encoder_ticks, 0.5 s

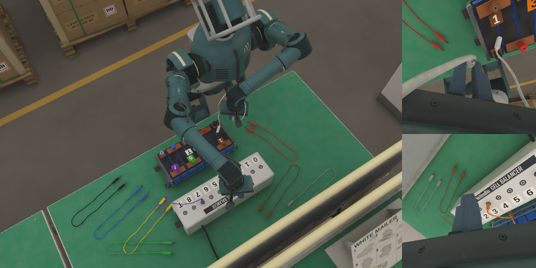R joints 119 29 -123 44 -52 88 39, 622 -299 311, 13 18 -98, -48 -85 -22, 0. L joints 124 -9 -104 91 -48 77 -129, 297 -114 230, -12 6 -99, -59 -80 2, 10. Torso joints 370. Base. Camera 948 -601 1617, -42 21 -88, 52 85 -4
3400,2380,653,2545,1462,3045,2494,0,3460,1951,865,3080,1506,2924,583,10,370,0,0,2048

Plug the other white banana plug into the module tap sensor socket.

3400,2380,653,2546,1461,3045,2494,0,3460,1951,865,3080,1506,2924,583,0,370,0,0,2048
